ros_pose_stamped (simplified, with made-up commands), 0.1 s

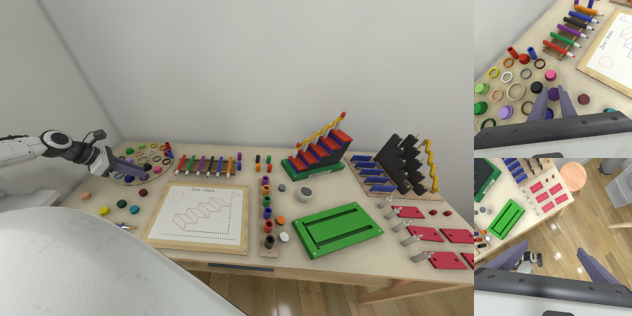R 329 -419 1107, 17 -4 -98, -26 -97 0, 128. L 335 590 793, 51 -23 -83, -40 -92 0, 26. Base. Head 29 43. Camera 143 40 1276, 64 35 -68, 48 -88 0
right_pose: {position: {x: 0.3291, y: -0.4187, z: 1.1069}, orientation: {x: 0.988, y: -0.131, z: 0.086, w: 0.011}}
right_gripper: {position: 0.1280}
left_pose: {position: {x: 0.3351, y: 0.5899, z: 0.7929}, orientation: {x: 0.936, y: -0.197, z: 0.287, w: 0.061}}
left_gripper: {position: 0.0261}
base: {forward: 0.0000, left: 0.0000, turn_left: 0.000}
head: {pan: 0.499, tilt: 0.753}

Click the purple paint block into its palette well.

right_pose: {position: {x: 0.3290, y: -0.4187, z: 1.1069}, orientation: {x: 0.988, y: -0.131, z: 0.086, w: 0.011}}
left_pose: {position: {x: 0.3347, y: 0.5897, z: 0.7789}, orientation: {x: 0.936, y: -0.197, z: 0.287, w: 0.060}}
left_gripper: {position: 0.0000}
head: {pan: 0.497, tilt: 0.754}
